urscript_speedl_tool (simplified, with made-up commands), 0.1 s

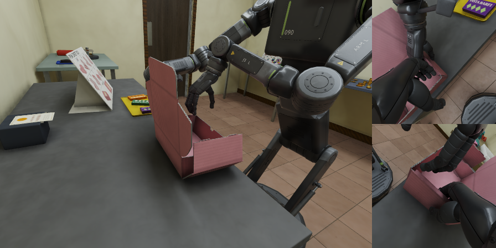R -39 331 656, 0 100 0, 58 0 -81, 3, tips 16 48 122, 22 68 125, 3 65 123, -12 63 120, -27 67 109. L 76 251 679, 24 97 5, 95 -24 20, 60, tips 15 -9 125, 21 -84 125, 4 -85 125, -12 -85 122, -27 -87 109. Base. Camera 1143, 2 43 90, 100 -5 0

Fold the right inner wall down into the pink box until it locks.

right: speedl(in_tool([0.000, 0.000, 0.000, 0.00, 0.00, 0.00]), a=5)
right: rq_move(255)
right: set_thumb([0.000, -0.036, 0.020])
right: set_index([0.000, 0.020, 0.010])
right: set_middle([0.001, 0.020, 0.010])
right: set_ring([0.000, 0.018, 0.005])
right: set_little([0.000, 0.000, 0.000])
left: speedl(in_tool([0.026, -0.021, 0.045, -0.01, 0.01, -0.06]), a=5)
left: rq_move(96)
left: set_thumb([0.000, 0.000, 0.000])
left: set_index([0.000, 0.000, 0.000])
left: set_middle([0.000, 0.000, 0.000])
left: set_ring([0.000, 0.000, 0.000])
left: set_little([0.000, 0.000, 0.000])
set_base([0.000, 0.000, 0.00])
